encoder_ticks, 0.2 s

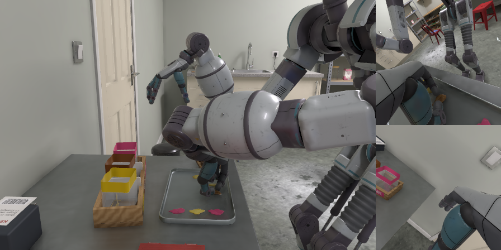R joints 52 8 -5 125 8 -115 9, 667 -189 209, 0 0 -100, 100 0 0, 119, tips 21 -14 152, 30 130 154, 6 130 155. L joints 85 56 -80 101 110 -78 -94, 556 226 7, -2 -2 -100, 66 75 -3, 5, tips 24 -38 133, 27 -72 135, 9 -54 87. Torso joints 463. Base. Camera 713 1006 418, -10 -96 -26, -99 10 0
2642,2136,1993,3474,2133,741,2154,119,21,-14,152,30,130,154,6,130,155,3018,2683,1135,3197,3302,1155,983,5,24,-38,133,27,-72,135,9,-54,87,463,0,0,2048

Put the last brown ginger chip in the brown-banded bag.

2640,2136,1993,3474,2133,743,2154,119,21,-14,152,30,130,154,6,130,155,3039,2691,1134,3213,3316,1146,996,0,25,-41,132,27,-68,134,9,-54,85,464,0,0,2048
